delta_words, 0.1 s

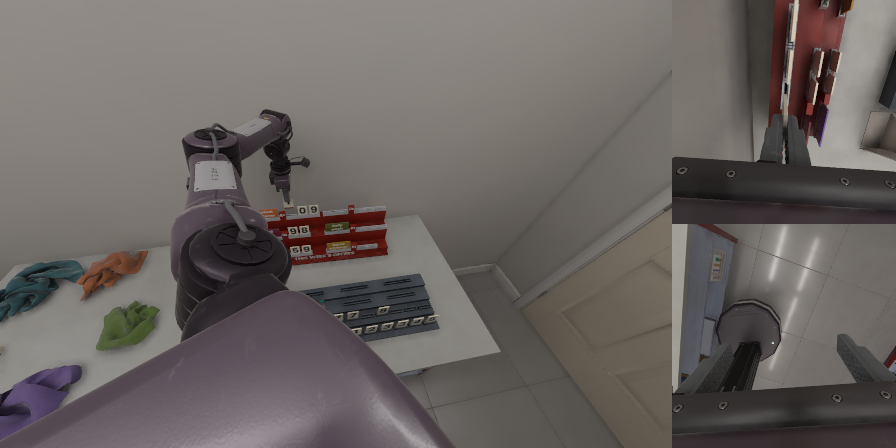R 464 395 -162, 0 100 0, 55 0 -84, 110. L -190 560 668, 0 100 0, 13 0 -99, 3. Base. Head 57 46. Camera 839, 0 73 69, 100 0 0

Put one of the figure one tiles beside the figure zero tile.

R right 0 tipaway 0 L right 3 down 1 close 3 B500500500 E500500
